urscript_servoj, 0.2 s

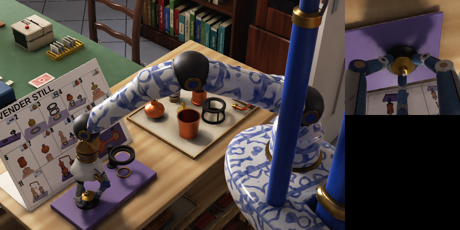R joints -74 58 -12 75 17 44 -15, 292 546 44, 1 10 -99, 33 94 10, 38, tips 0 -26 146, 23 13 146, -24 13 146. Torso joints 528. Base. Camera -781 841 1221, 68 -37 -63, -48 -88 0
servoj([-1.2833, 1.0049, -0.2140, 1.3017, 0.3003, 0.7690, -0.2647])
rq_move(188)
set_thumb([0.000, -0.026, 0.146])
set_index([0.023, 0.013, 0.146])
set_middle([-0.024, 0.013, 0.146])
set_torso([0.528])
set_base([0.000, 0.000, 0.0000])

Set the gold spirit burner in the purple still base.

servoj([-1.2828, 1.0069, -0.2132, 1.3006, 0.3006, 0.7673, -0.2651])
rq_move(214)
set_thumb([0.000, -0.020, 0.143])
set_index([0.015, 0.009, 0.143])
set_middle([-0.015, 0.008, 0.142])
